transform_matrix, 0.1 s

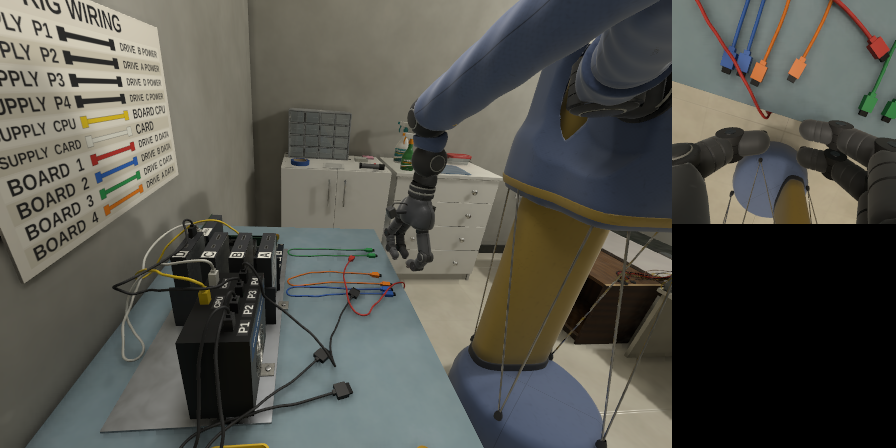R 135 -653 839, 2 -5 -100, -96 -28 0, 27, tips 0 -25 159, 15 24 160, -15 24 160. Base. Camera 787 -901 1231, -91 9 -41, 7 100 7
matrix: 0.284 -0.959 0.019 0.135 -0.957 -0.284 -0.054 -0.653 0.057 -0.003 -0.998 0.839; gripper: 0.027; thumb: 0.000 -0.025 0.159; index: 0.015 0.024 0.160; middle: -0.015 0.024 0.160
base: 0.000 0.000 0.000

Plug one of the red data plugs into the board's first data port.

matrix: 0.430 -0.902 0.027 0.127 -0.901 -0.431 -0.048 -0.680 0.055 -0.003 -0.998 0.841; thumb: 0.000 -0.025 0.158
